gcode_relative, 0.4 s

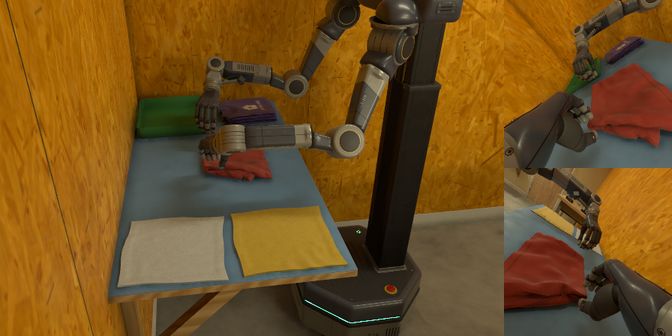R 566 -58 873, 7 32 -95, 24 91 32, 22, tips 15 28 124, 21 65 125, 4 65 126, -12 66 122, -28 68 109. L 565 165 870, 8 -32 -94, -24 91 -33, 22, tips 15 -28 124, 21 -65 125, 4 -65 125, -13 -66 121, -27 -68 110. Base. Camera 641 1411 1564, -12 -86 -50, -99 15 -1

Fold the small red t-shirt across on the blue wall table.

T1 G91 G1 X-11.5 Y-5.7 Z24.0 A-5.0 B1.2 C-14.0 S22.6
T2 G91 G1 X-8.7 Y10.6 Z24.7 A5.5 B1.5 C13.6 S22.2
